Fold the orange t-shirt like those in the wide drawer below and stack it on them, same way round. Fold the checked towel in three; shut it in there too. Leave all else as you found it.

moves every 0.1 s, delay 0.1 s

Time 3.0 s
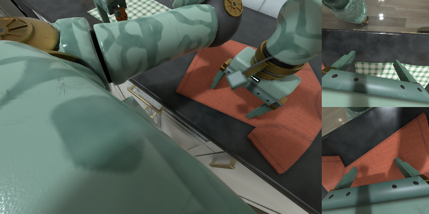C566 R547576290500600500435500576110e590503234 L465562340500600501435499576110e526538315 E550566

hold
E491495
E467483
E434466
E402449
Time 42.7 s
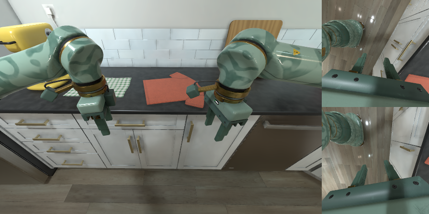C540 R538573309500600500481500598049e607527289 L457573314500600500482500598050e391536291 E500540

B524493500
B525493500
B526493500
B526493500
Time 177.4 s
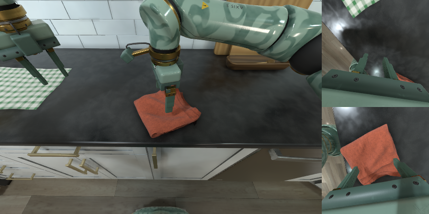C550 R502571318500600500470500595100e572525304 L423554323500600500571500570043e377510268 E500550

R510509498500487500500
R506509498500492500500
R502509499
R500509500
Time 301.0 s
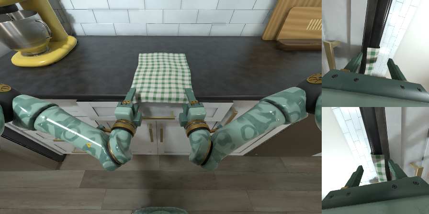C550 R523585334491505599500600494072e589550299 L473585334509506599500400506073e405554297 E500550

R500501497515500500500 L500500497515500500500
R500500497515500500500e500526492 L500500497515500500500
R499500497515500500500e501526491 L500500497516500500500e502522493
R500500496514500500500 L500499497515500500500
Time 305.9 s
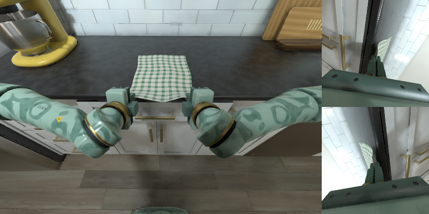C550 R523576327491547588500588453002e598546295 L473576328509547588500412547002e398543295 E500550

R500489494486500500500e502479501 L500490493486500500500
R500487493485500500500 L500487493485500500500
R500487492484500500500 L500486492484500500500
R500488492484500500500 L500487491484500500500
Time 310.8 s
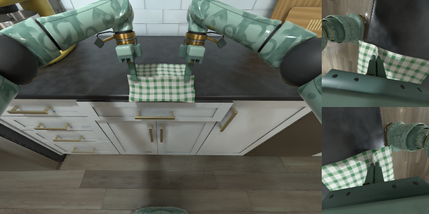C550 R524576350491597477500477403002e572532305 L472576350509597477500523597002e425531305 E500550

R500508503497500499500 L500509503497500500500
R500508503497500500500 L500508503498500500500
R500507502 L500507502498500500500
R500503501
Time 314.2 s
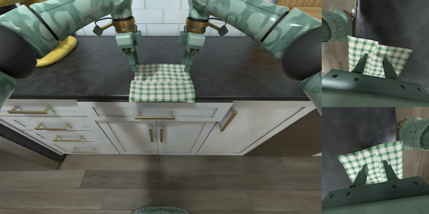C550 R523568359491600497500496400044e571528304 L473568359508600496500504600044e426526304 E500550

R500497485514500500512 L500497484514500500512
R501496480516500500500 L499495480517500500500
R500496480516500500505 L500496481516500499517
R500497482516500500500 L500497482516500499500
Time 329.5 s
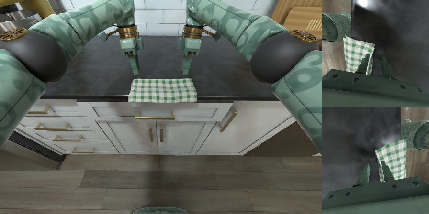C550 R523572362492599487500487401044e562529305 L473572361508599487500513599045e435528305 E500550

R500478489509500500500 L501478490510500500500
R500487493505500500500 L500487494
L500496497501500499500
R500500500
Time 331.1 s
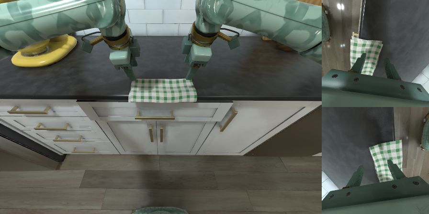C550 R523563348491592538499538407067e593526297 L474565345508592538500462592053e403524296 E500550

R500495483516500500500 L501497480515500500500
R500495485514500500500 L501498481515500500500e490503495
R499496490509499500500 L503504483515500501500
L505511487515500501500
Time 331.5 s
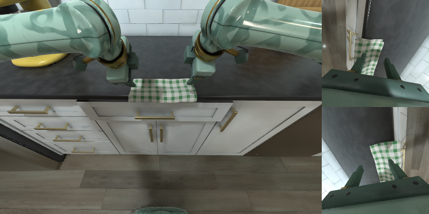C550 R523561341491582556500556417072e598526295 L474565337508580559500441580053e399525294 E500550

L506514489514500501500
L505514488514499501497
L505513488514499500497
L506513488515499500500
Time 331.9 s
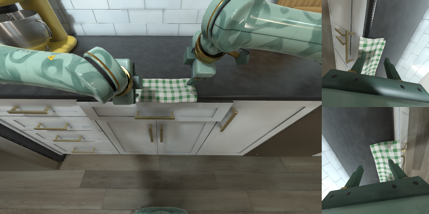C550 R523561341491582556500556417072e598526294 L477571332507565576500424565050e401529296 E500550

L506513488515499501500
L506513487514499501500
L505512487514499501500
L505512487515499501497
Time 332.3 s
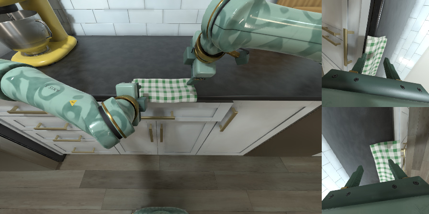C550 R523561341491582556500556417072e598526294 L479577327505546588500411546050e410536301 E500550

L505513488515499500500
L506513489514499500500
L506518493513499501500
L506524498511499501500
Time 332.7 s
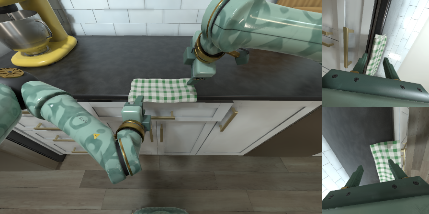C550 R523561341491582556500556417072e598526294 L482583322504526596500404526047e418551302 E500550

L505527501510499500500e508536493
L505528502509498500500e506537490
L505528501509498500500e507536488
L505528500509499500500e507532488
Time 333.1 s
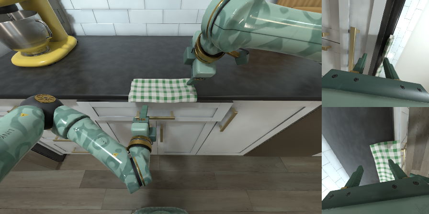C550 R523561341491582556500556417072e598526294 L485598323501510599500401510047e422568298 E500550

L505527501509499501500e508530487
L506527501509499501500e509527487
L505525500505499500500e508521489
L504521500e505514492
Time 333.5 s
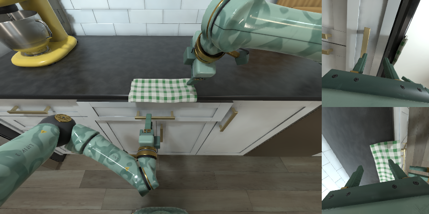C550 R523561341491582556500556417072e598526294 L487609323500500600500400500047e425580292 E500550

L504519501e504511493
L504518501e504510493
L503511500e503506496
Le501502499
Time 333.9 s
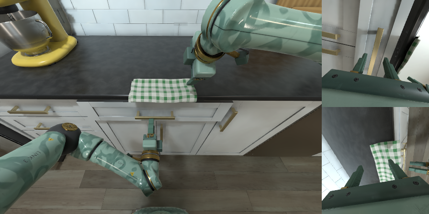C550 R523561342491582556500556417072e598526294 L488615324500500600500400500047e427584290 E500550

L500500499
hold
L500500501
L500500507
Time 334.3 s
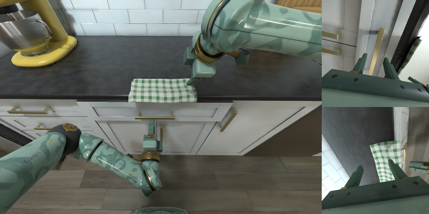C550 R523561341491582556500556417072e598526294 L488616324500500600500400500047e427584290 E500550

L500499513e498496503
L500499517
L500499516
L500499513
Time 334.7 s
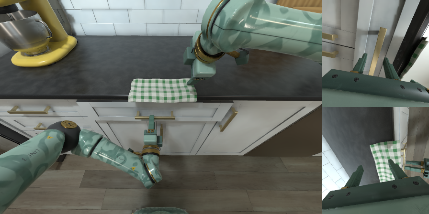C550 R523561341491582556500556417072e598526294 L489615331500500600500400500047e427581292 E500550

L500499510500500500497
L500500509
L500500508
L500499505
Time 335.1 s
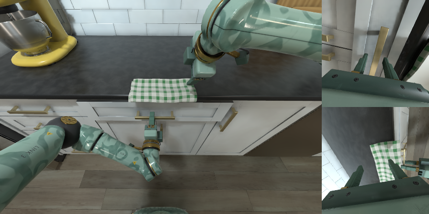C550 R523561341491582556500556417072e598526294 L488615335500500600500400500044e428579293 E500550

hold
hold
L500500499500500500460
L500500499500500500460
L500500499500500500468
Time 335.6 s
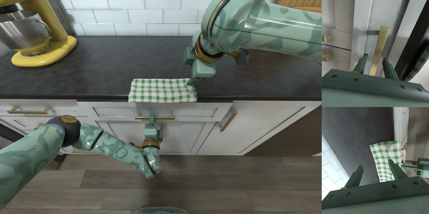C550 R523561341491582556500556417072e598526294 L489615336500500600500400500018e428579294 E500550

hold
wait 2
L500500495
L500500490
L500500487
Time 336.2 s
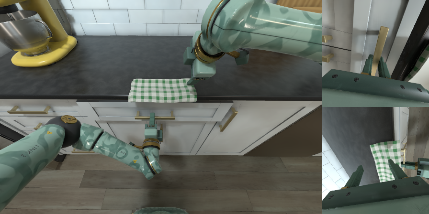C550 R523561341491583556500556417072e598526294 L488615335500500600501400500017e427580293 E500550

L500500486
L500500487
L500500487
L500500487e499504497
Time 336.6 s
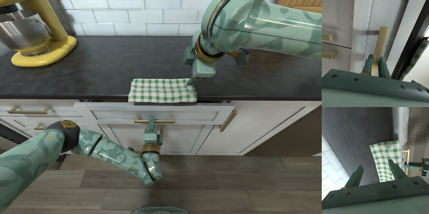C550 R523561341491583556500556417072e598526294 L488615329499500600501400500017e426583290 E500550

L500500488
L500500492500501499500
hold
hold
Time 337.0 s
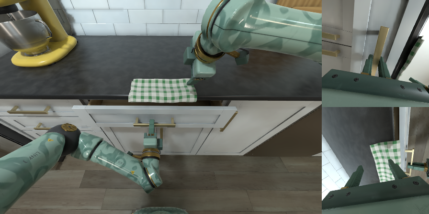C550 R523561341491582556500556417072e598526294 L488615326500500600501400500017e426584289 E500550

hold
B498500500
B490500500
B479500500
B468500500
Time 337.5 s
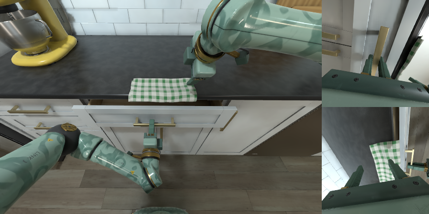C550 R523562341491583555500556417072e598526292 L488615326500500600501400500017e426584287 E500550

B459500500
B451500500
B445500500
B440500500
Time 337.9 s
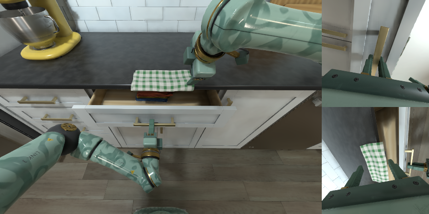C550 R523561341491583556500556417072e598526291 L488615326500500600501400500017e426584286 E500550

B436500500
B435500500
B435500500
B438500500
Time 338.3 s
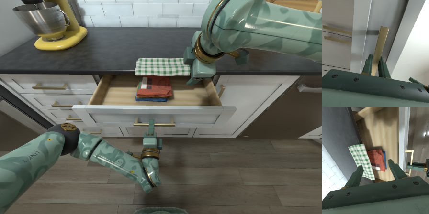C550 R523561341491582556500556417072e598526291 L488615326500500600501400500017e426584286 E500550

B442500500
B447500500
B454500500
B464500500
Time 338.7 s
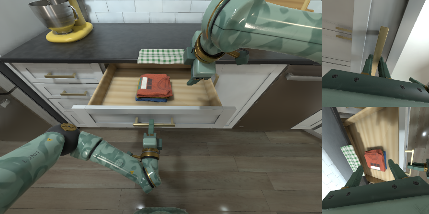C550 R523561342491582556500556417072e598526293 L488615326500500600501400500017e426584288 E500550

B473500500
B484500500
B494500499
hold
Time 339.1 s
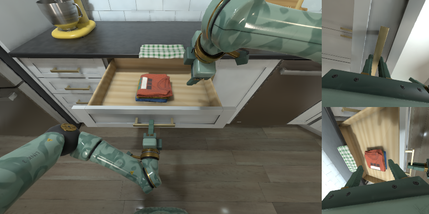C550 R523561342491582556500556417072e598526295 L488615326500500600501400500017e426584290 E500550

hold
hold
L501499499500500500500
L501499497
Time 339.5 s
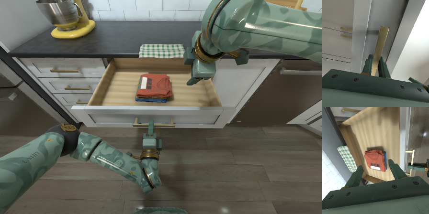C550 R523561341491582556500556417072e598526294 L488615325500500600501400500017e426584289 E500550

L501499494
L501500492
L501500492500501499500
hold
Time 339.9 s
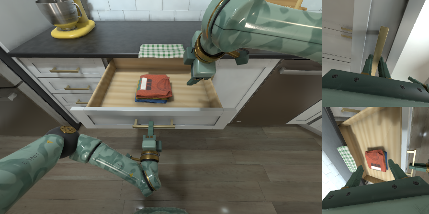C550 R523561341491582556500556417072e598526294 L488615323500499600501400499017e425586288 E500550

hold
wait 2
L501500497499500499529
hold
hold
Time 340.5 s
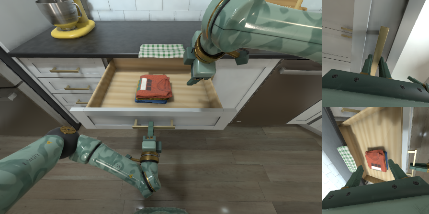C550 R523561341491583556500556417072e598526294 L488615323500500600500400500046e425586288 E500550

L500499500
hold
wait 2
B495500500
B482500501
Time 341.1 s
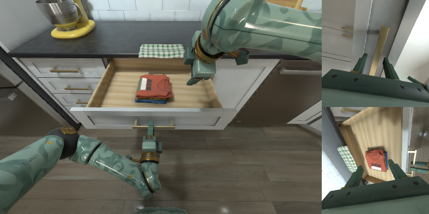C550 R523561341491583556500556417072e598526294 L488615323500500600500400500046e425586287 E500550

B469500502
B464499502
B472499501
B487500500
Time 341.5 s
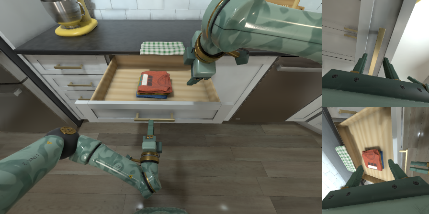C550 R523561342491582556500556417072e598526294 L488615323500500600500400500046e425586288 E500550

hold
hold
hold
hold
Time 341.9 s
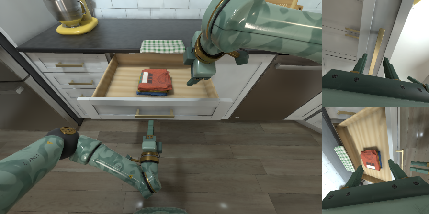C550 R523561341491583556500556417072e598526294 L488615323500500600500400500046e425586288 E500550

hold
hold
L499489503
L498479506
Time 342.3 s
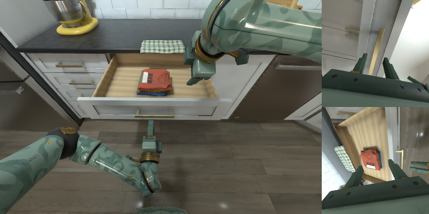C550 R523561341491583556500556417072e598526294 L488615323500500600500400500046e425585288 E500550

L498476507
L498476506500501500503
L496474503497501500500e490482509
L495472500493501500500
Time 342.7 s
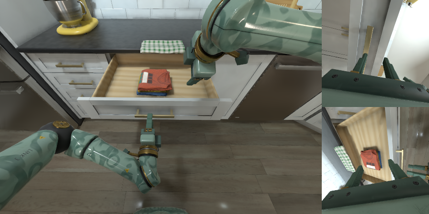C550 R523561341491582556500556417072e598526294 L487604326501502600500400502049e421579292 E500550

L494471499491502500500
L494472498491502500504
L495472498491501500500
L495472498491501499500e490487504
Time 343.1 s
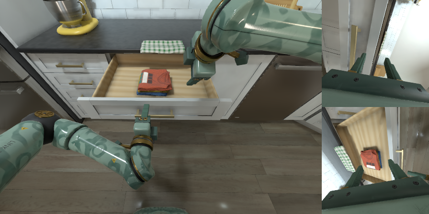C550 R523561342491582556500556417072e598526294 L484592325503515599500401515053e414572294 E500550

L494471498491501499500e490485504
R500499500501500500497 L494472500491501500506
R498498503504501499500 L490473508490500501500
R495498506506502497500 L487475517489499501504
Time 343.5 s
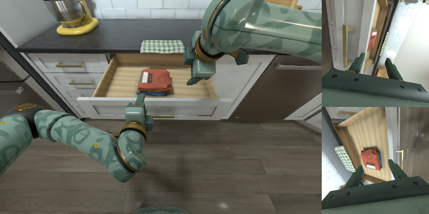C550 R523561342491582557500557418069e597526295 L481580325505530595500405530059e409565295 E500550

R494498508508503497500 L485476520488498501500
R495498508508503497497 L485476520488498501503e485468502
R495497507508503497500 L486475520488498501500e486467501
R493498507509502497500 L484476520489498500500
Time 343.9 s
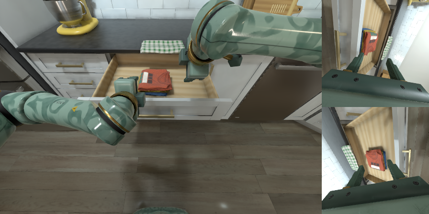C550 R521561345498575566499566425066e592525297 L475569334502547588501412547066e403551296 E500550

R484500508509501498500 L479485519494497501500
R475503509508501499500 L474495519499497502500
R471504509508501499500 L471499520502497502500
R471503509509501499500 L471500519503497502500
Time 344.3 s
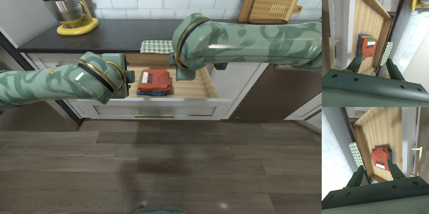C550 R512561350501566575500575434066e582526301 L465564343497554584501416554066e395548292 E500550

R472503509509501500500 L472500519502496502500
R472504509509501500500 L472499519502496502500
R472504509509500499500 L472499519502497502500
R473503508508500499500 L473499517502497502500
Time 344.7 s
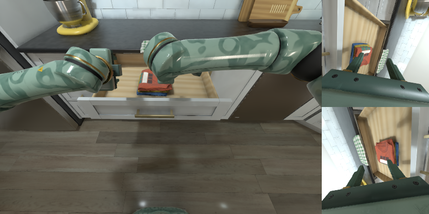C550 R500563354503555583499583445066e568529305 L452564352491551585500414551066e388549287 E500550

R483501504505500500500 L483499510
hold
hold
hold
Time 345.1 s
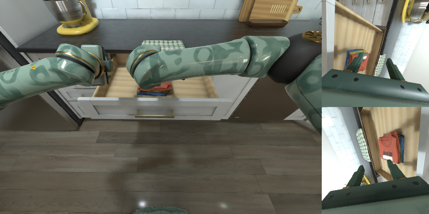C550 R494564356504550587500587450066e564530305 L446564356488550586500414550066e386549285 E500550

hold
hold
hold
B502499500
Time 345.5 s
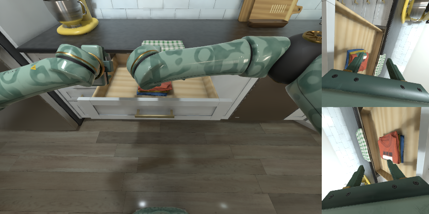C550 R494564356504550586500587450066e564530305 L447564356488550586500414550066e386549285 E500550

B504498500
B505498500
B506498500
B508497500
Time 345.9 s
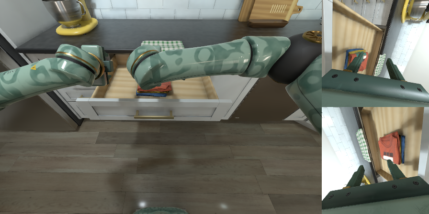C550 R494564356504550586500587450066e564530305 L447564356488550586500414550066e386549285 E500550

B510495500
B512494500
B514494500
B515494500
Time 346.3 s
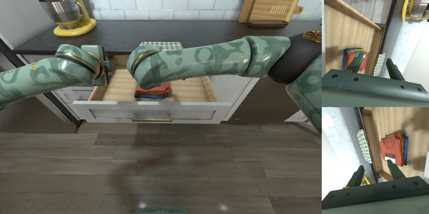C550 R494564356504550586500587450066e564530305 L447564356488550586500414550066e386549285 E500550

B516494500
B517493500
B518492500
B519492500
